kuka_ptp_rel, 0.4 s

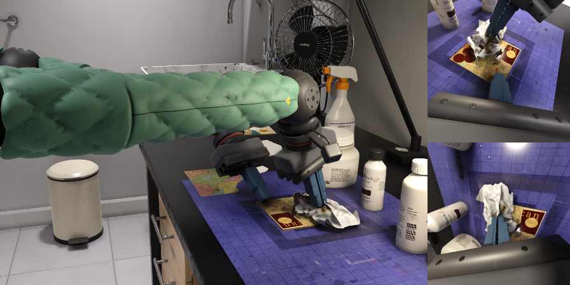R joints 83 16 -87 43 79 -65 -80, 1136 -134 803, 33 9 -94, -88 -31 -34, 2. L joints 77 18 -86 55 -64 42 -50, 1065 -44 780, 28 -72 -64, -93 -36 0, 0. Torso joints 566. Camera 743 -851 1144, 25 93 -28, 96 -27 -1

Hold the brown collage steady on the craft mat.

R: PTP_REL {A1 -0.03, A2 -1.12, A3 0.43, A4 -2.70, A5 0.35, A6 0.06, A7 -1.75}
R: GRIP(0.0)
L: PTP_REL {A1 -0.01, A2 -0.04, A3 0.01, A4 -0.06, A5 0.02, A6 0.02, A7 -0.04}
